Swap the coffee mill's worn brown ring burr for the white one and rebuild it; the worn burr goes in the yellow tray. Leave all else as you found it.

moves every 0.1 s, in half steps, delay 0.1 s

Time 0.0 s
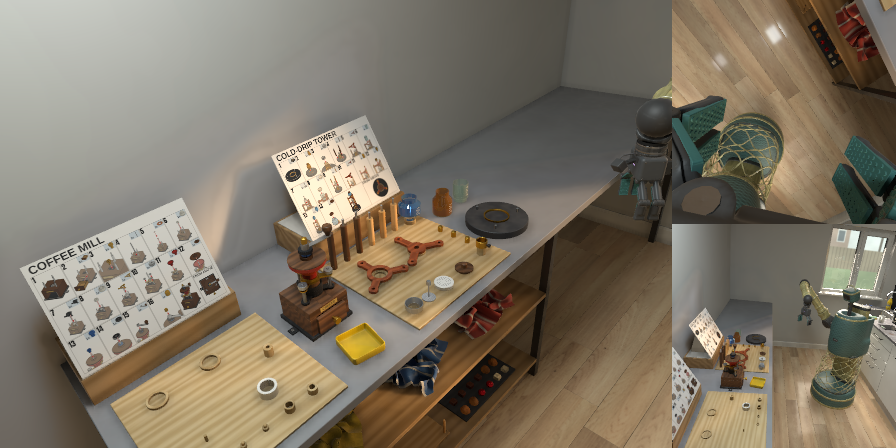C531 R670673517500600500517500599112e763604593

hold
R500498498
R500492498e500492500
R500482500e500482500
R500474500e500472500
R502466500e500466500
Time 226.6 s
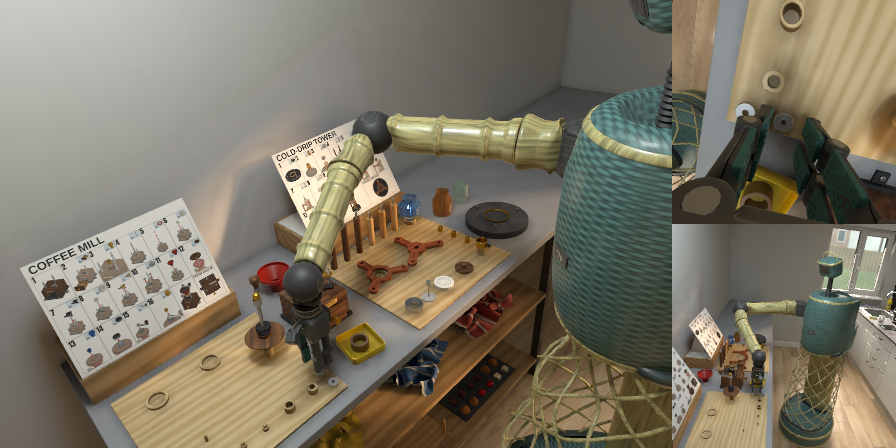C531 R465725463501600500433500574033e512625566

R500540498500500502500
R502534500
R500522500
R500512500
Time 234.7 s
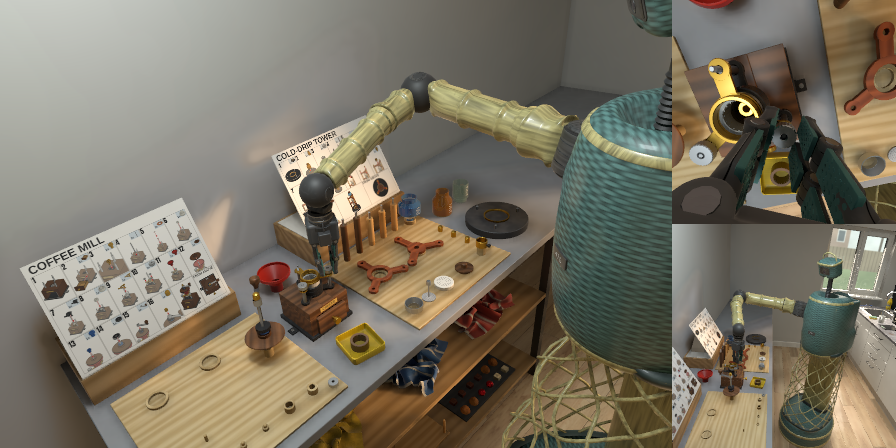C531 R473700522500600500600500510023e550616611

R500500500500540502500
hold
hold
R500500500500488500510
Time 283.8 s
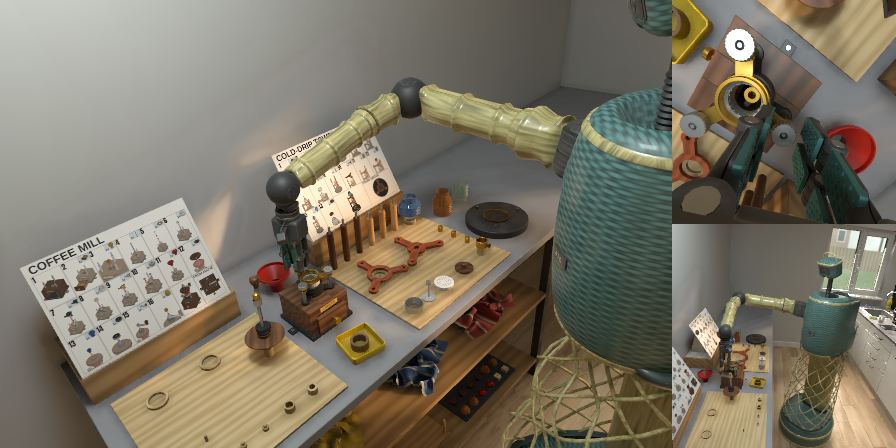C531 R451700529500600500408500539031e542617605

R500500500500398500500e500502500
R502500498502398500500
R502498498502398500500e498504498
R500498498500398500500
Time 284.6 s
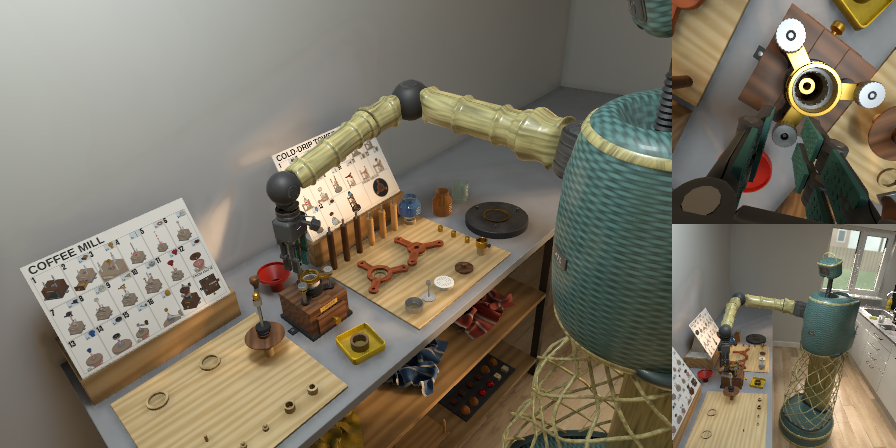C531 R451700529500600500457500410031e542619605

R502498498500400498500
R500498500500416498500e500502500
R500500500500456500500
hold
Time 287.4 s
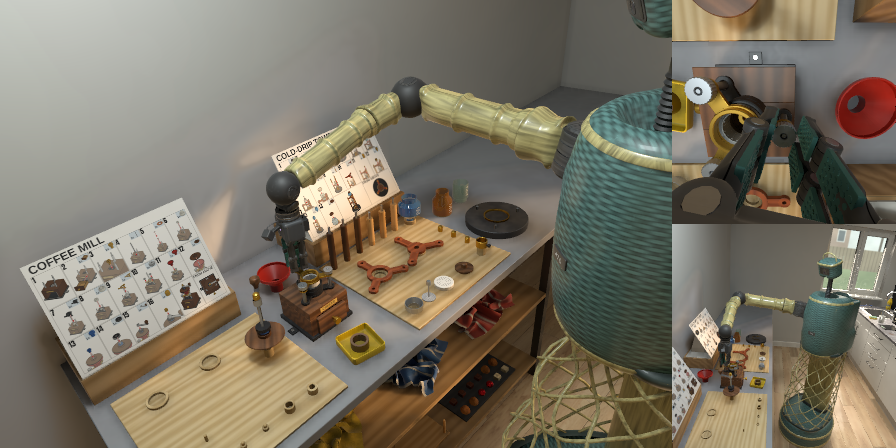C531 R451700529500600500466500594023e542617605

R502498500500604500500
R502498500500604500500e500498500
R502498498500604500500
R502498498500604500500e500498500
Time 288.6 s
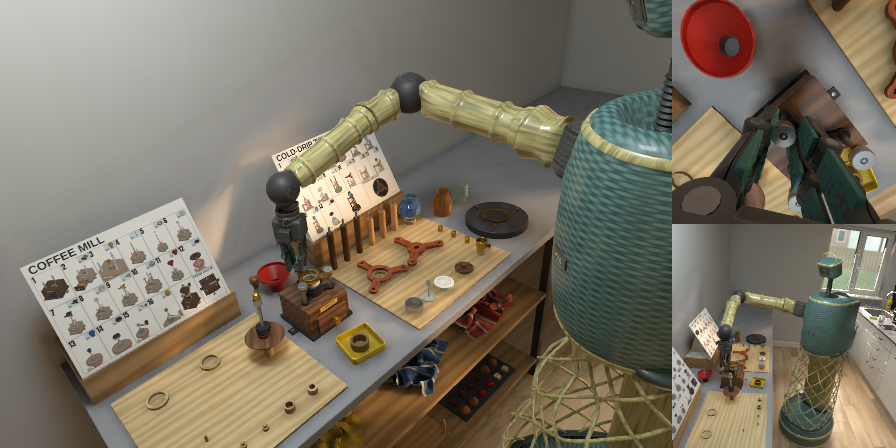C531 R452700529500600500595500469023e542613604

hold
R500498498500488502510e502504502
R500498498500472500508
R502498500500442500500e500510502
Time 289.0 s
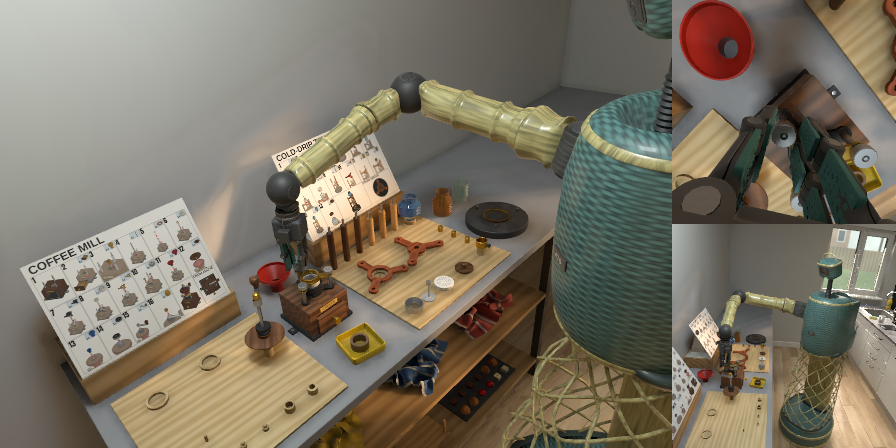C531 R451700529500600500596500473033e542613604

R500498500500414500500
R502500500500400500500e500508502
R502500498500398500500
R502500500502398500500e500504500
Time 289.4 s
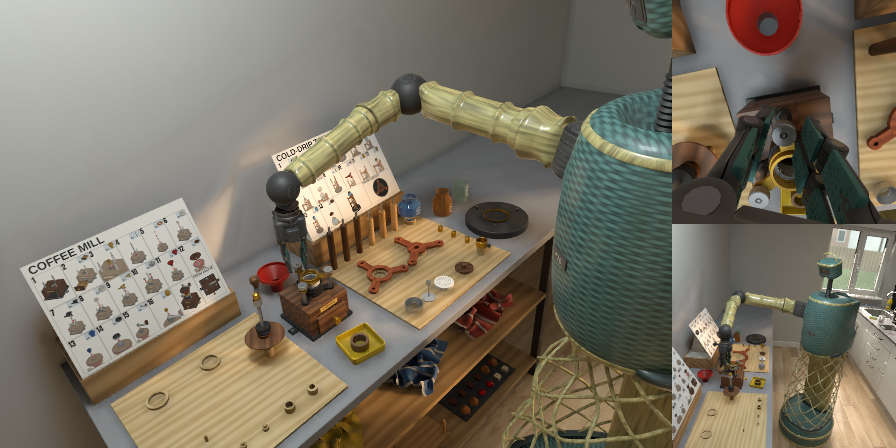C531 R452700529500600500594500535031e542614604

R500498500502398500500
R500498498500398498500e500510502
R500498498500398498500
R502502500500398500500e500504500
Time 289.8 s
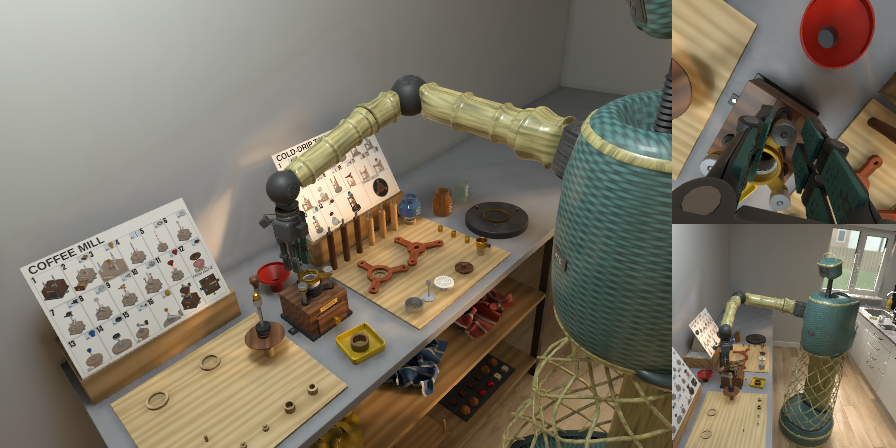C531 R452700529501600500543500590031e542615604

R500500500500400500500e502504502
R500498500500398500500e500510502
R500498498500398500500
R502500498502398500500e500502500
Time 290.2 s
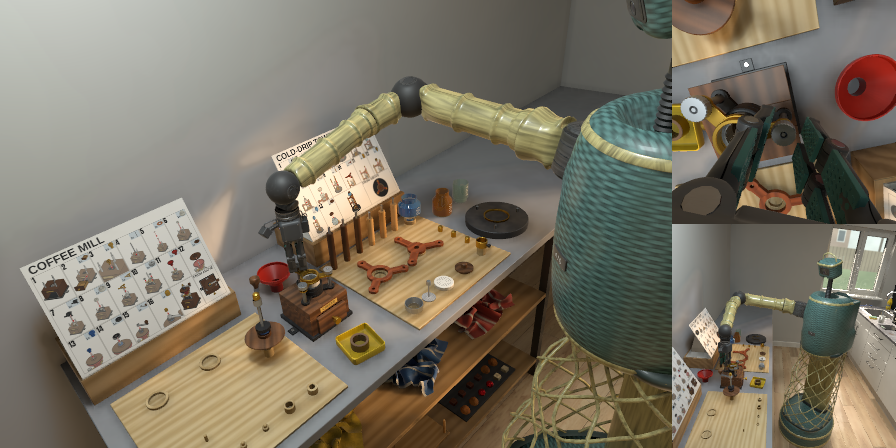C531 R452700529500600499469501595031e542616604

R500498498502398500500
R500498498500398500500e502504502
R500498500500400500500
R502500500500400500500e502510504
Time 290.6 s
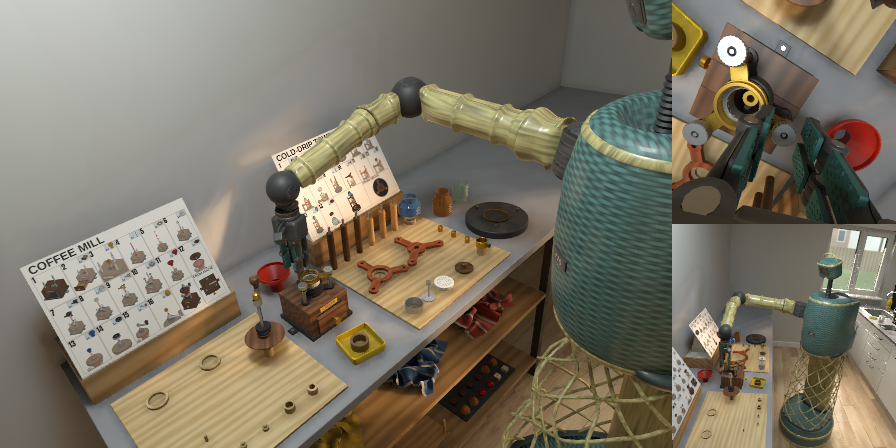C531 R452700529500600500412500548031e542617604

R500498498500398500500
R500500498500398500500e500508502
R500500498500398500500
R502500500502398500500e500502500
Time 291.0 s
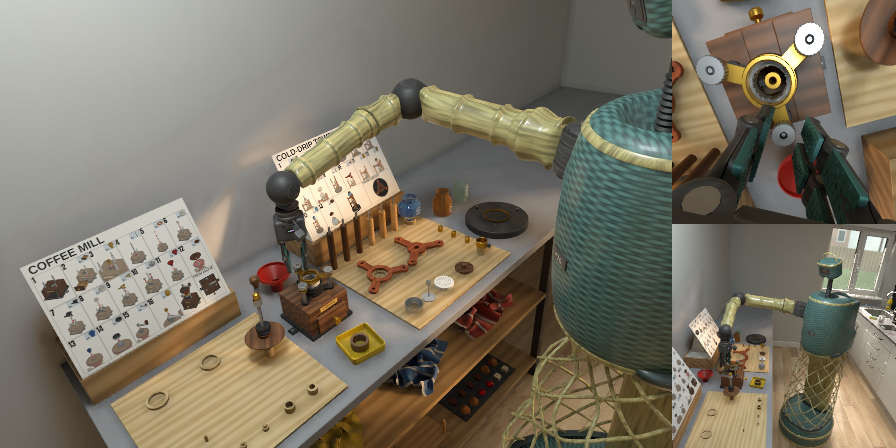C531 R451700529500600500403500474031e542618605

R502498500502398500500
R502498498500398500500e500504500
R500498498500398500500e500510502
R502500500500398498500
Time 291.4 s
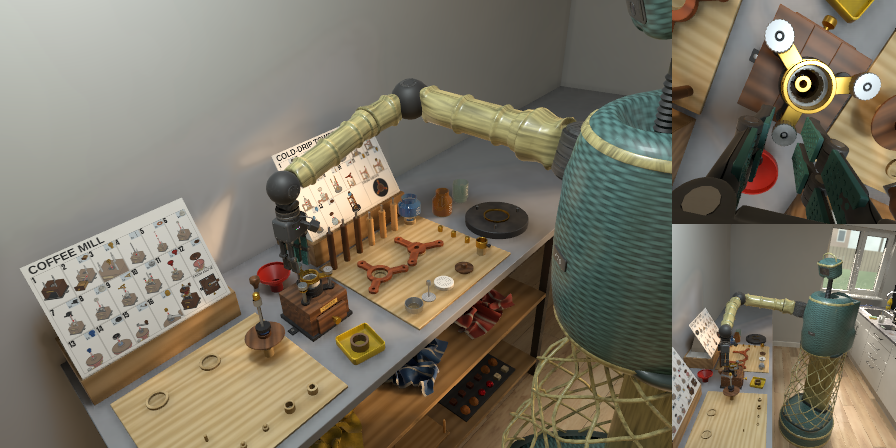C531 R452700529500600500448500415031e542618605

R500498500500398500500e500502500
R500500498500398500500
R500498498502418500500e500504500
R500498498500458500500
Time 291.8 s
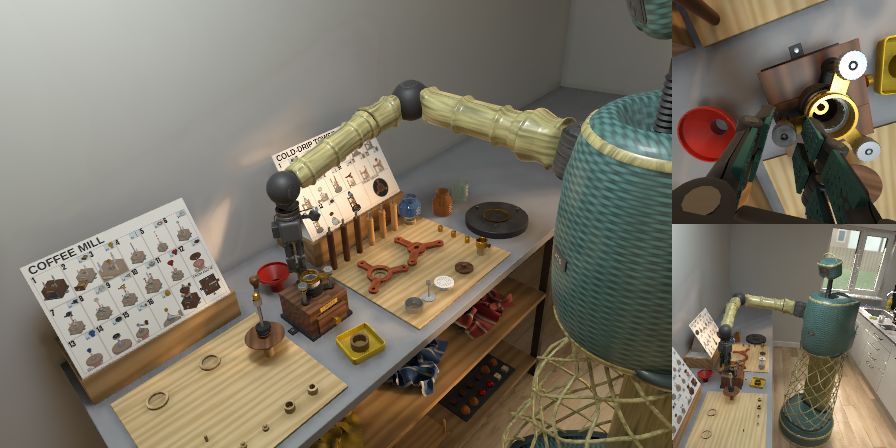C531 R451700529500600500520500402031e542619605

R502500498500488500500
hold
hold
R500500500500500500489
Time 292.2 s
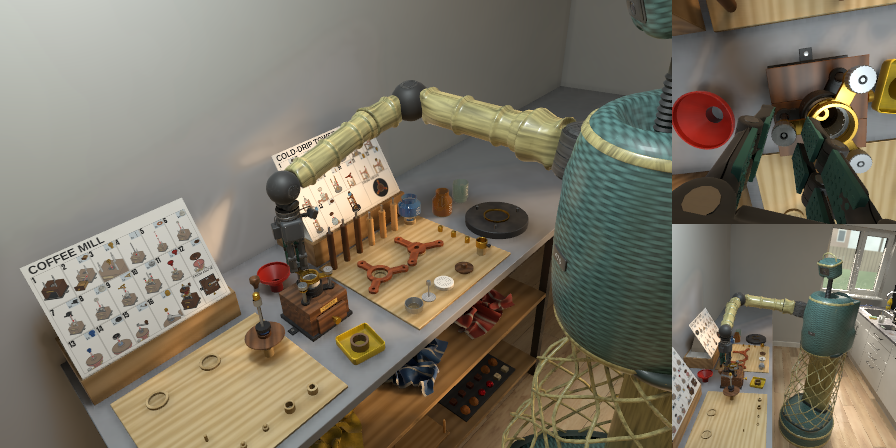C531 R452700529500600500531500405031e542619605

hold
hold
hold
R500500500500520500500
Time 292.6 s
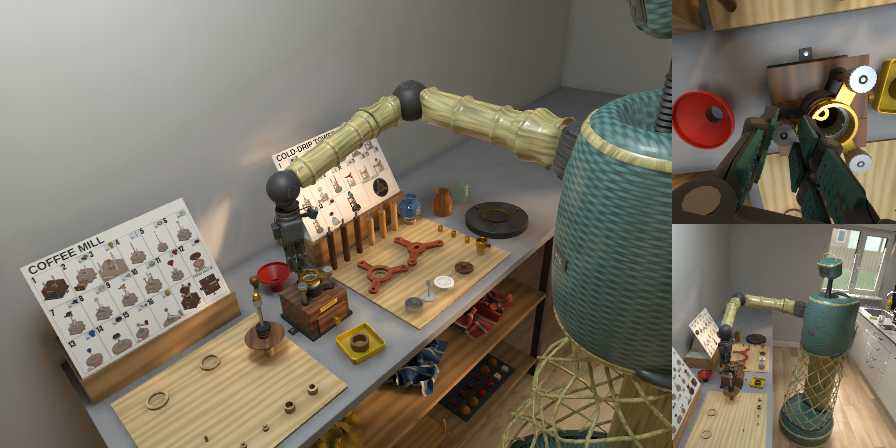C531 R452700529500600500531500405023e542619605

R500500500500560500497e498500498
R500500500500592500500
R500500500500604500500e500498500
R500500500500604500500
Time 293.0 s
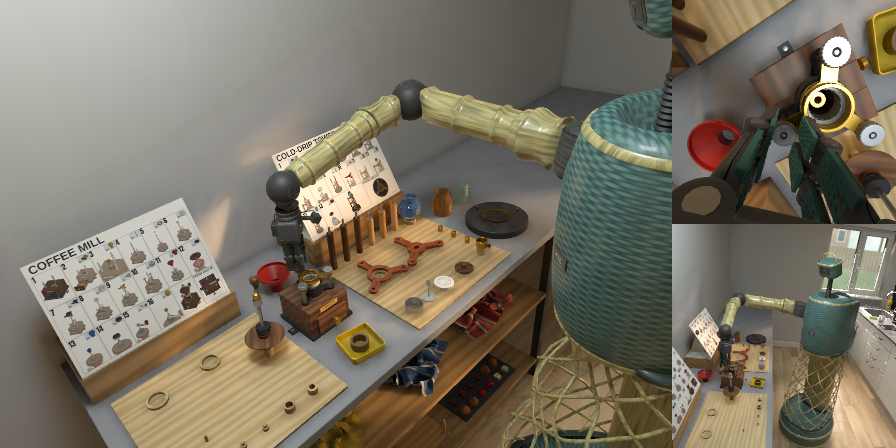C531 R452700529500600500483500401023e542619605

R500500500500604500500e500500500
R500500500500604502500
R500500500500606502500e500498500
R500500500500604500500
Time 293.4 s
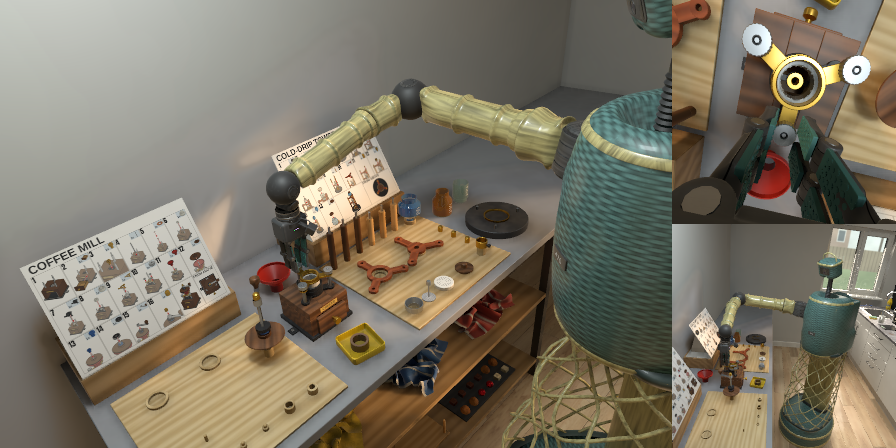C531 R452700529500600500419500442023e542618605

R500500500500604500500e500494498
R500500500500604500500e500500500
R500500500500604500500
R500500500500604500500e500496500
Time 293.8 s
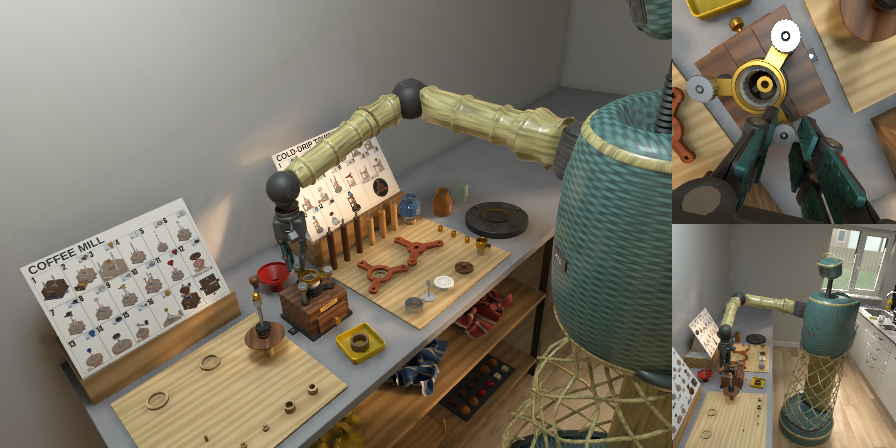C531 R451700529500600500401500516023e542618605

R502500500500604500500
R502500500500604500500e500494498
R502500500500604500500e500500500
R502500500500604500500
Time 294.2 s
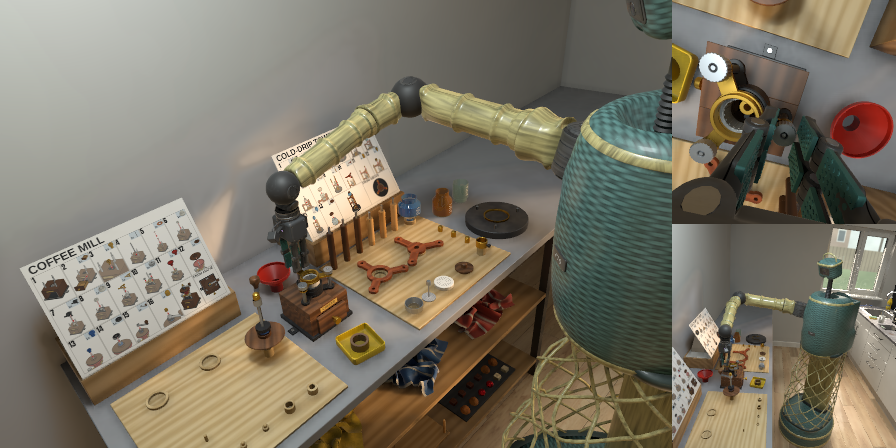C531 R451700529500600500441501580023e542616604

R502500500500604500500e498496498
R502500500500604500500
R502500500500604500500e500494498
R502500500500604500500e500500500
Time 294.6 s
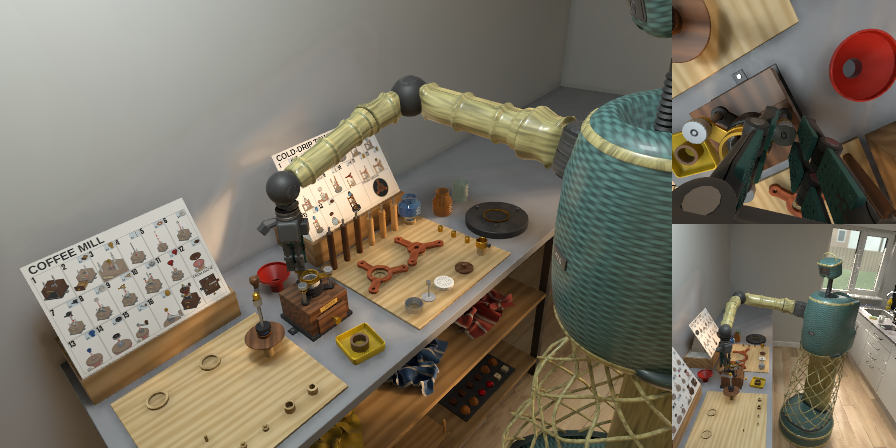C531 R451700529500600499514501599023e542616604

R502500500500602500500
R502500500500604500500e498496498
R502500500500604500500
R502500500500604500500e500494498
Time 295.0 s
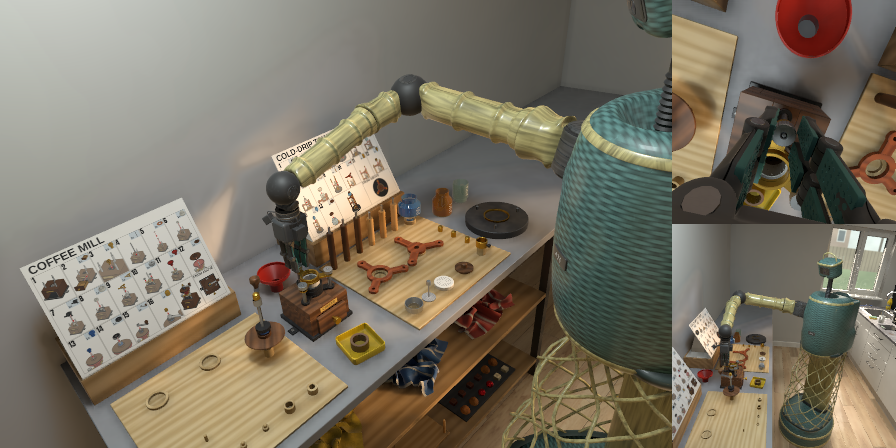C531 R451700529500600500579500561023e542615604

R502500500500604500500e500500500
R500500500500604500500
R500500500500600500500e498490496
R500500500500568500500
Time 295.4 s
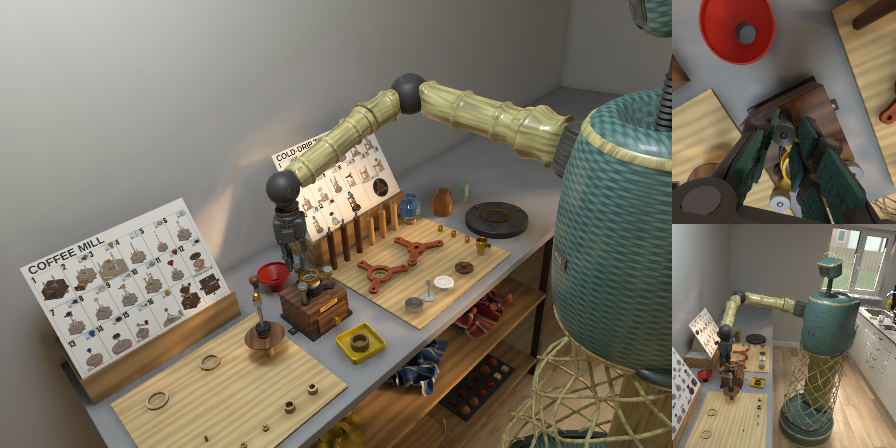C531 R451700529500600500599500488023e542614604

R500500500500528500500
hold
hold
R500500500500488500508
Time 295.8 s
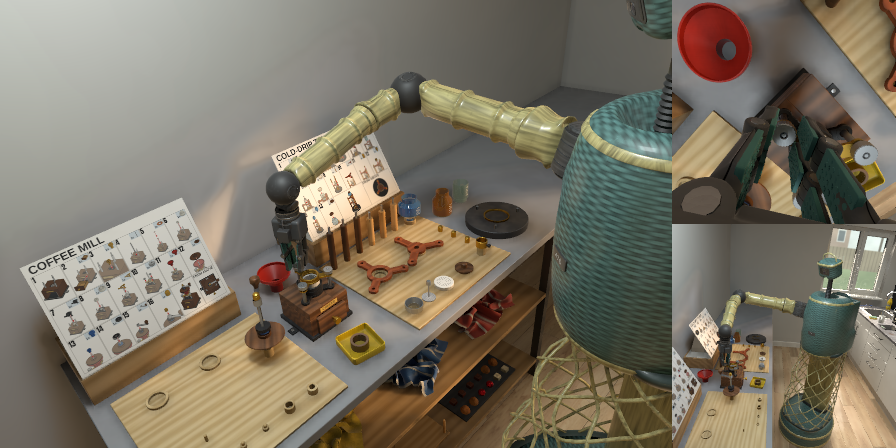C531 R451700529500600500594500467023e542613604

R500500500500472500500e500508502
R502500498502442500500
R502498498502414500500e500504500
R500498498500400500500
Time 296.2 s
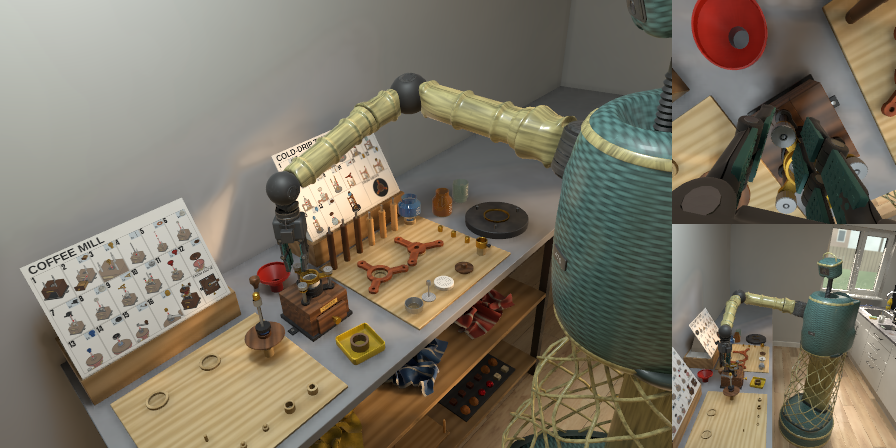C531 R452700529500600500600500498031e542614604

R500498498500398500500e502510504
R500498498500398500500
R502502500500400498500e500508502
R500500500502400500500
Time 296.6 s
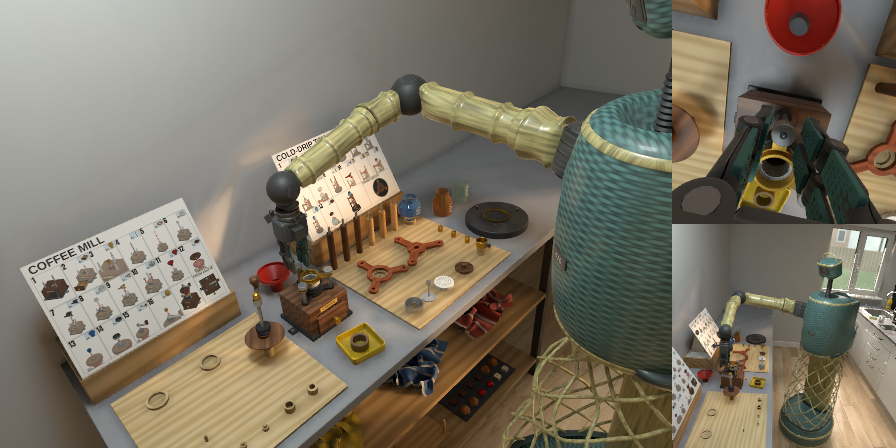C531 R451700529500600500574500567031e542615604

R500500498502398500500e500504500
R500498498500398500500
R502498500500398498500e502504502
R502498500500398500500e500508502
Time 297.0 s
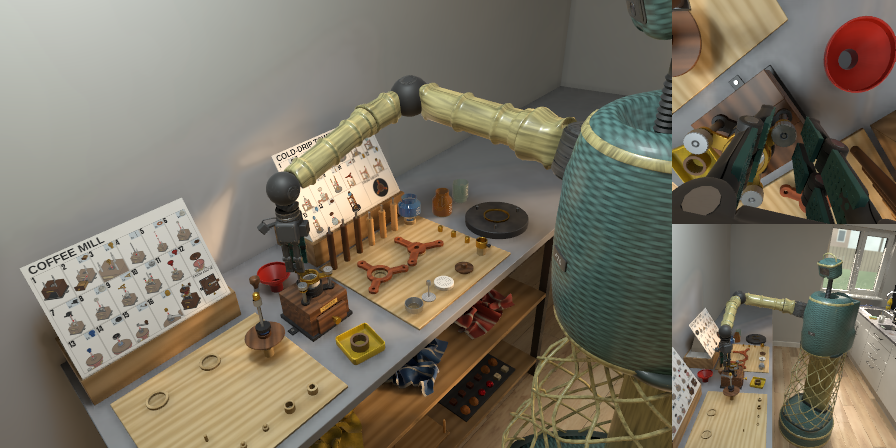C531 R451700529500600500508500600031e542616604

R502500498500400500500
R500500498500398500500e500502500
R500500498502398500500e500506500
R500498500502398500500
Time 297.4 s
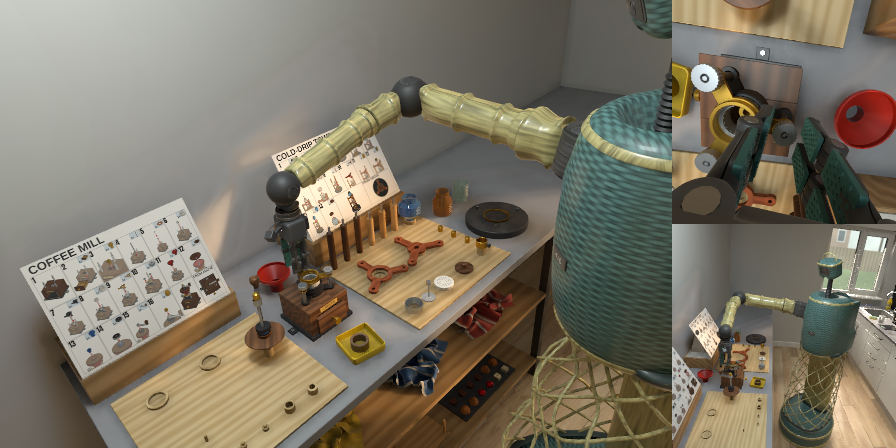C531 R452700529500600500437500577031e542616604

R500498500500398500500e500502500
R500498498500400500500e500510502
R500500498500400500500
R500500498500398500500e500500500
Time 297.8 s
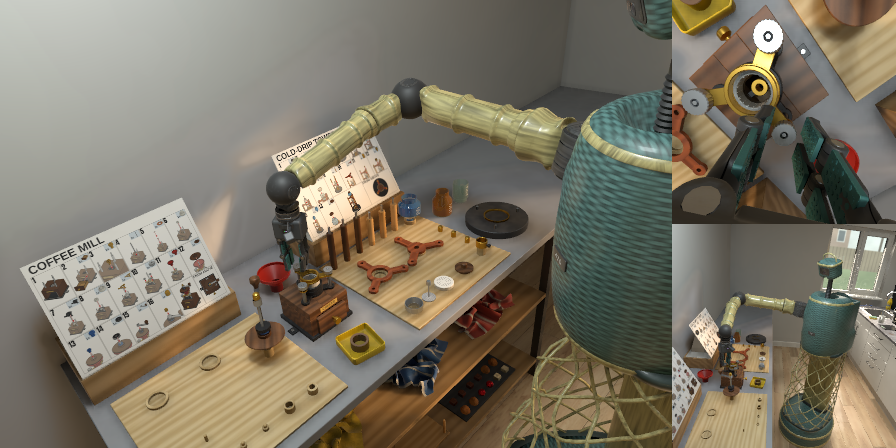C531 R451700529500600500401500513031e542618605

R502500498502398500500e500506500
R502498500502398500500
R502500500500400498500e500502500
R502500498500398498500e500510502
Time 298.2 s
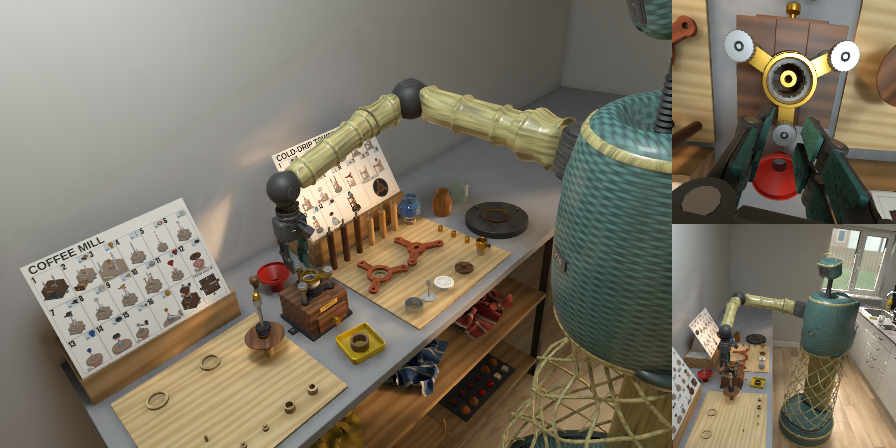C531 R451700529500600500420500441031e542618605

R500500498500398500500
R500498500500400500500e500502500
R502500500500430500500
R500498498500470500500
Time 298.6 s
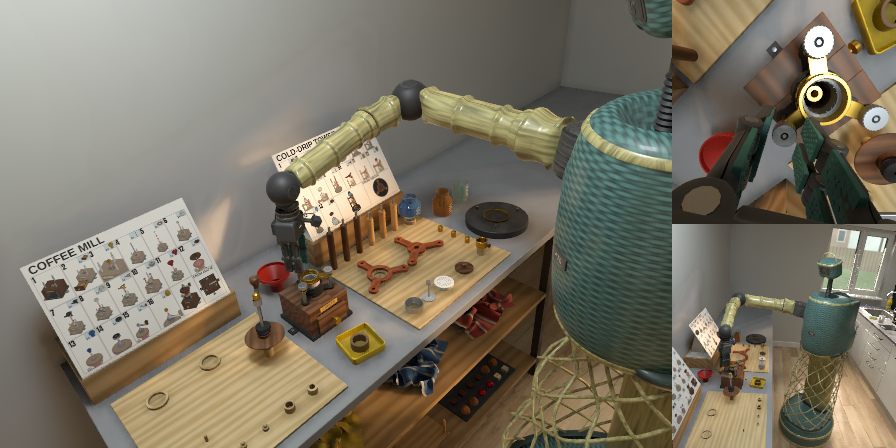C531 R452700529500600500479500402031e542619605

hold
hold
R502500500500500500487
hold
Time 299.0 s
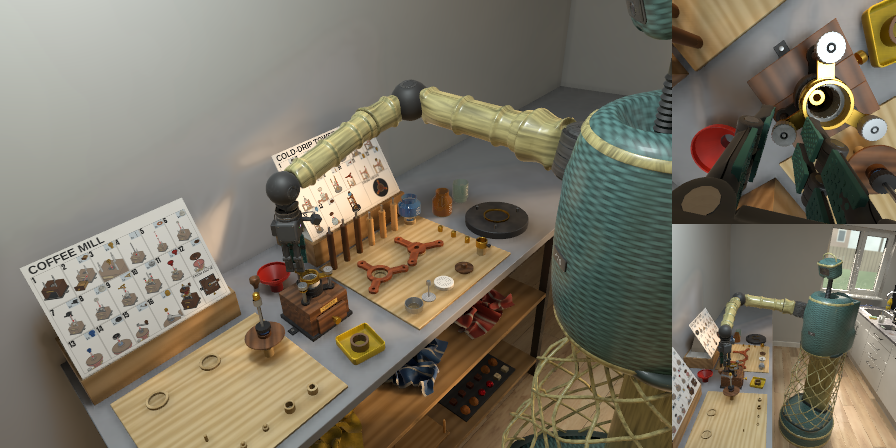C531 R451700529500600500486500401031e542619605

hold
hold
R500498500502502500500
R500498500502532500495
R500498500500572500500e500498500
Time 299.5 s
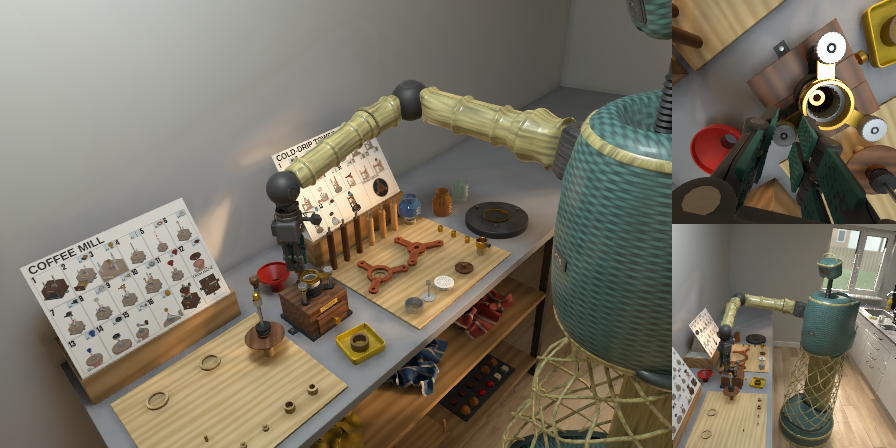C531 R452700529500600500486500401023e542619605

R500498500500596502500
R500498500500604502500e500500500
R500498500500604500500
R500498500500604500500e500500500
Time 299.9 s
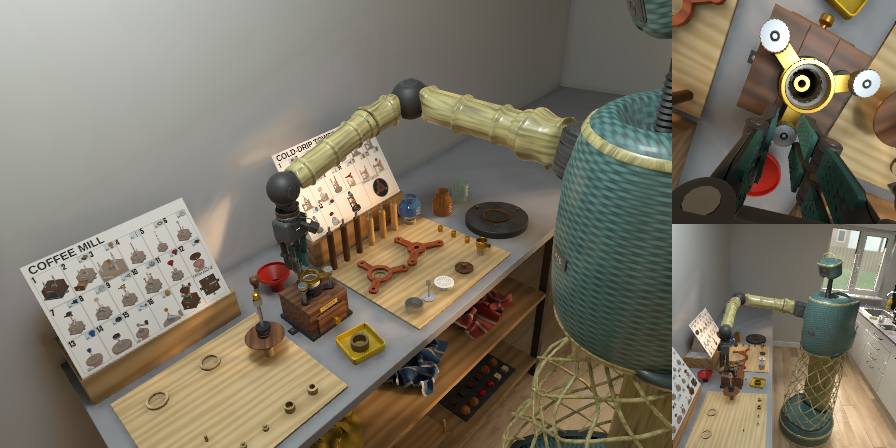C531 R452700529500600500430500429023e542618605

R500498500500604502500
R500498500500604502500e500498500
R500498500500604502500
R500498500500604502500e500498500
